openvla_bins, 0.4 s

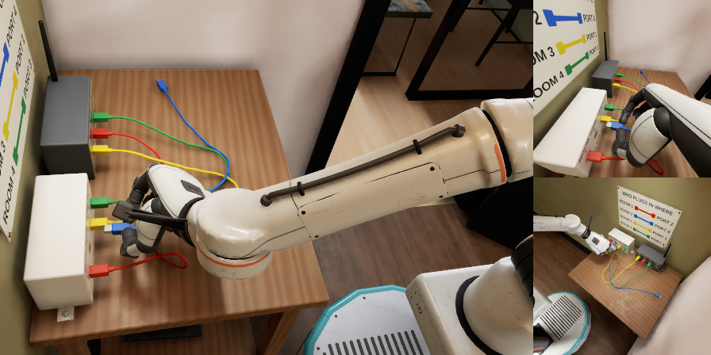R -222 84 733, -64 52 57, -5 -77 64, 1, tips 25 50 154, 28 80 157, 9 64 89, -15 61 79, -31 59 72. Base. Camera 717, 16 -63 -76

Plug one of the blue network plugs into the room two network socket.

120 146 131 128 123 122 0 128 128 128 128 128 128 128 128 128 128 128 128 128 128 128 128 128 128
